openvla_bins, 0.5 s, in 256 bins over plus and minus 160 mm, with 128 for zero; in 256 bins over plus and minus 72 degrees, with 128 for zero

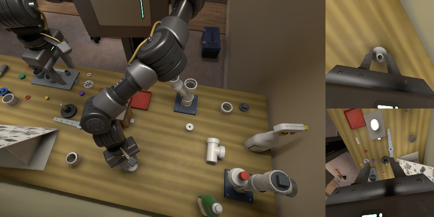R -305 -112 529, 1 45 89, -21 87 -44, 55. L -125 216 657, 19 68 70, -85 47 -23, 38. Base. Camera 723, -1 -45 -89

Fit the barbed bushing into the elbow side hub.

128 128 128 128 128 128 129 128 127 126 128 128 128 14 128 128 128
